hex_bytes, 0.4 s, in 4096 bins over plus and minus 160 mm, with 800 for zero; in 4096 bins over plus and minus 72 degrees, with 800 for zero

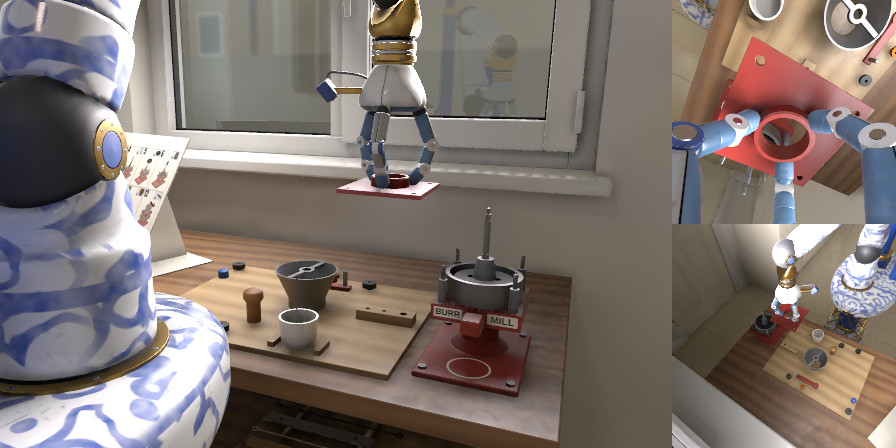R 76 111 772, -1 100 0, 39 0 92, 47, tips 0 -31 146, 26 16 146, -28 16 146. Camera 352, 0 23 97, 100 0 0

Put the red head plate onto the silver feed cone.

37A8687EF8017FD80DC72800800800800800800800800800
